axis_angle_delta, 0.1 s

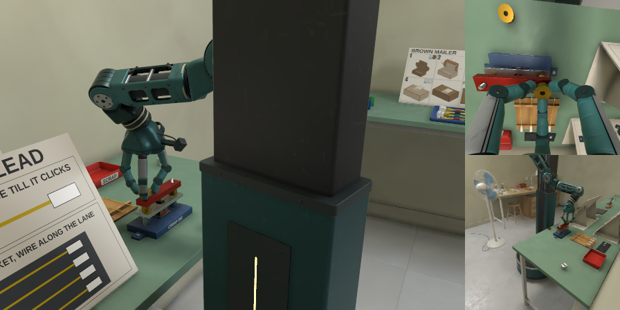R -63 400 104, -4 0 -100, -97 22 4, 24, tips 0 -21 152, 17 10 151, -17 10 151. Base. Camera -626 -338 514, 72 61 -34, 65 -76 1

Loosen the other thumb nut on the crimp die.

position: 0.0 0.0 0.0; rotation: 0.01 0.01 1.00 28.0; gripper: 0.9; thumb: 0.0 0.9 -0.4; index: -1.0 -0.6 -0.5; middle: 1.0 -0.6 -0.5
base: 0.0 0.0 0.0
